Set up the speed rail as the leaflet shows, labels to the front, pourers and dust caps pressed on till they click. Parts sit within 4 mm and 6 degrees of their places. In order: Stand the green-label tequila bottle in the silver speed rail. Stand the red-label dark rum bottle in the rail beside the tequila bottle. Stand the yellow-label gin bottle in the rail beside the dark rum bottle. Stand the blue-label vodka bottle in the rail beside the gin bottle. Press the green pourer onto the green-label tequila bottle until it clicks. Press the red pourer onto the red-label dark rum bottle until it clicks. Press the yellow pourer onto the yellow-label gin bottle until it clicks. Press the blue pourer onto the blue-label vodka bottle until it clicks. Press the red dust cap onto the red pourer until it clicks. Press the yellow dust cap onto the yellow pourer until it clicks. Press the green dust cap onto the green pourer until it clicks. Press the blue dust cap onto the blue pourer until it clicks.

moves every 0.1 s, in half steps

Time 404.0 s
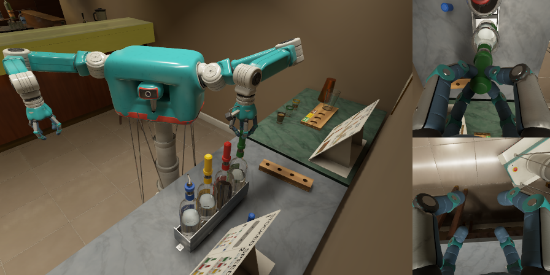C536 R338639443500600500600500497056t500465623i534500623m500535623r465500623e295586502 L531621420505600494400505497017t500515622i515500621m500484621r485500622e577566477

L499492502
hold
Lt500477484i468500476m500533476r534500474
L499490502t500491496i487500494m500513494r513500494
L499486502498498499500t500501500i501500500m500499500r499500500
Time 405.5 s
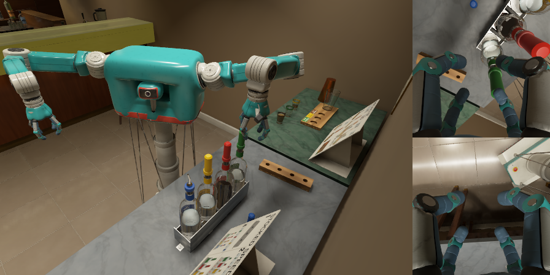C536 R338639443500600500600500497056t500465623i534500623m500535623r465500623e295585502 L537612405503600497424500434051t500532623i532500623m500468623r468500623e577574465

L535582440499454502500e497526473
L535600447498454499500
L529614455500454500500
L522618463499454502500
L517620470499454502500
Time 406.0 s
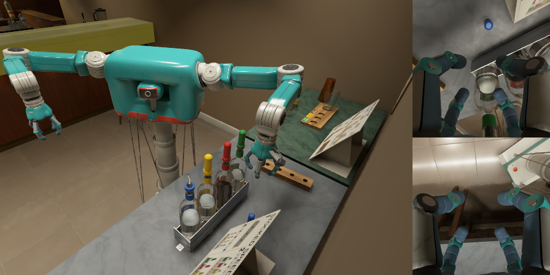C536 R338639443500600500600500497056t500465623i534500623m500535623r465500623e295585502 L545641391502600499460499408051t500532623i532500623m500468623r468500623e576584458

L512620473500454500500
L503622475500454500500
L496622477500454500500
L491610479500456500500
L485594482500462500500
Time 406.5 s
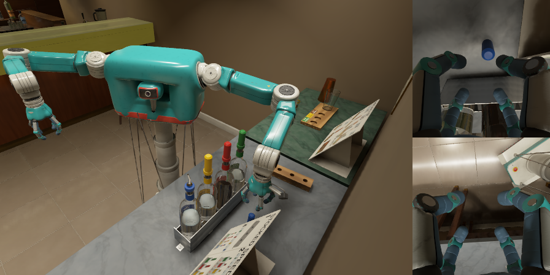C536 R338639443500600500600500497056t500465623i534500623m500535623r465500623e295585502 L544674384501600500501500400051t500532623i532500623m500468623r468500623e573601449

L485566488500472500500
L488542493500484500500
L494518498
hold
hold
L500496500
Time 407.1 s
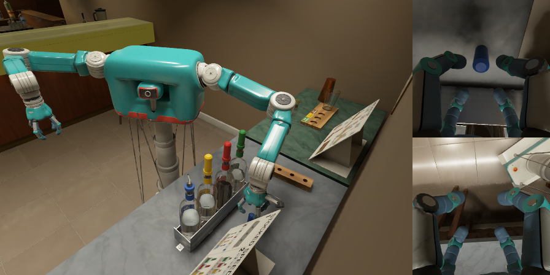C536 R338639443500600500600500497056t500465623i534500623m500535623r465500623e295585502 L542682383501600501511501401051t500532623i532500623m500468623r468500623e570608446

L500498500t500496500i497500500m500503500r503500500
L503506499499498502500i496500500m500504500r504500500
L506518500t500496500
L506528502t500496500i496500500m500504500r504500500
L501534503m500503499
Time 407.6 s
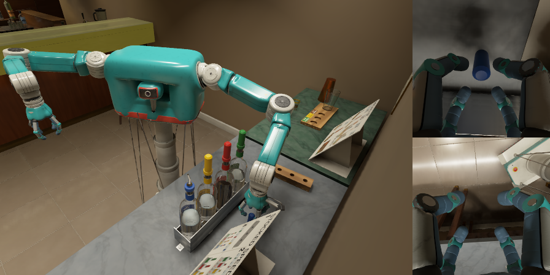C536 R338639443500600500600500497056t500465623i534500623m500535623r465500623e295585502 L543687382500600500512500401042t500527623i528500623m500472623r472500623e569610446

L499530502t500488496i483500494m500517494r517500494
L502522501t500498499i497500499m500503499r503500499
L500510500t500490496i485500495m500514495r514500495
Lt500506502i507500503m500493503r493500503
L499496502498500499500t500505502
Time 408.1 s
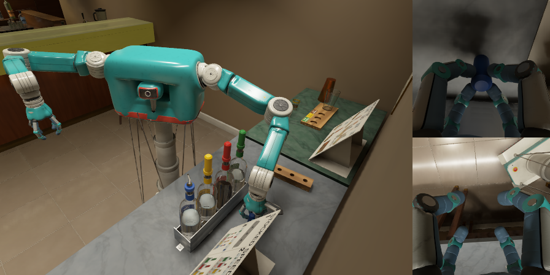C536 R338639443500600500600500497056t500465623i534500623m500535623r465500623e295585502 L543692382500600500512500401027t500521621i520500621m500480620r480500621e568613446

Li510500504m500491504r491500504
Li505500502
Li501500501m500499501r499500501
Lt500497501i495500500m500504500r505500500
L502500501t500489501i487500500m500513500r513500500
L502502501t500488500
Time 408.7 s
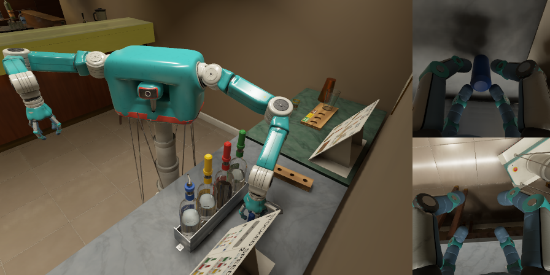C536 R338639443500600500600500497056t500465623i534500623m500535623r465500623e295585502 L543692382500600500512500401032t500523624i523500624m500477624r478500624e568613446

L501502503t500491496i486500494m500514494r514500494
Lt500498499i497500499m500502499r503500499
Lt500493497i490500495m500510495r511500495
L502496501t500486494i481500490m500519491r520500490
L500482500t500477486i468500478m500532479r532500478
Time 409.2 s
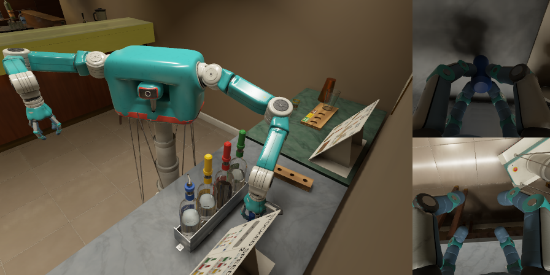C536 R338639443500600500600500497056t500465623i534500623m500535623r465500623e295585502 L543692382500600500512500401019t500516623i517500623m500483623r484500623e568614446

L500464500t500474482i464500472m500536473r536500472
L498440499t500476484i466500475m500534475r534500474
L496416499t500477485i468500477m500532477r532500476
L492390497t500478486i469500478m500531478r532500477
L485370494t500478487i469500479m500531479r531500478
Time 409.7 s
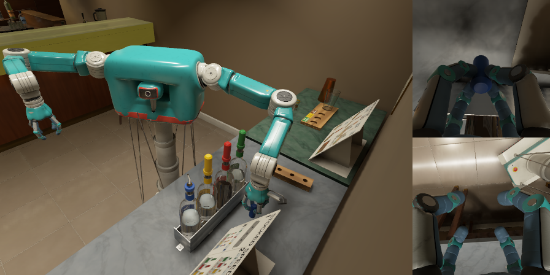C536 R338639443500600500600500497056t500465623i534500623m500535623r465500623e295585502 L543674382500600499512499401018t500515622i516500623m500484623r485500623e571604447

L477364492t500479487i470500479m500530479r531500479
L469366486m500530480r530500479
L458368482502500501500i470500480
L447372481
L436378477
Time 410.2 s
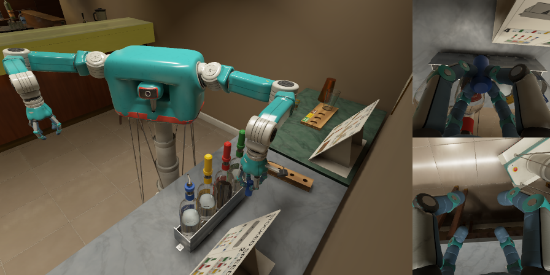C536 R338639443500600500600500497056t500465623i534500623m500535623r465500623e295585502 L533638378500600500512500401018t500515623i516500623m500484623r484500623e567593442

L428384476e449466447
L419390477e442450449
L410396478e434434452
L399408478e425428455
L390422481e418422463
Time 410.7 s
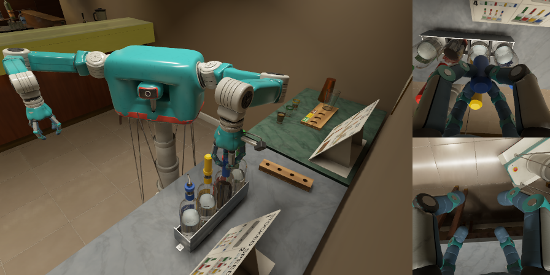C536 R338639443500600500600500497056t500465623i534500623m500535623r465500623e295585502 L510610372500600501512501401018t500515623i516500623m500484623r484500623e550578428

L388446485498500499500e416438467
L396468487
L420488492
L448498496
L475500499
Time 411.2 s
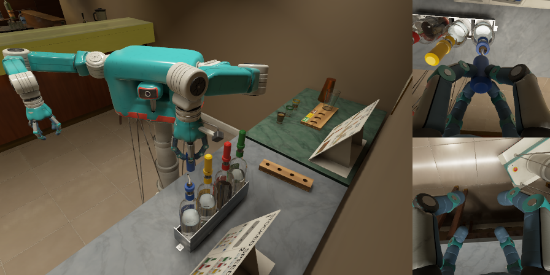C536 R337639443500600500600500497056t500465623i534500623m500535623r465500623e295585502 L486603369500600500512500401018t500515623i516500623m500484623r484500623e532570420

hold
hold
hold
hold
L503502503
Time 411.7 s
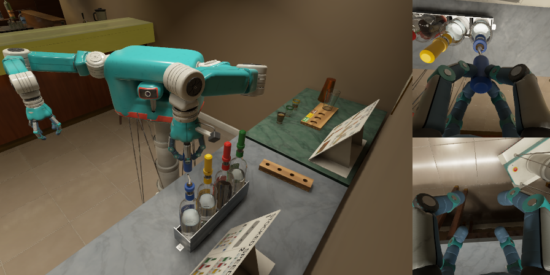C536 R338639443500600500600500497056t500465623i534500623m500535623r465500623e295585502 L485603369500600500512500401018t500515623i516500623m500484623r484500623e531570420

L505510504
L505522504
L503534503
L501546503
L501552503
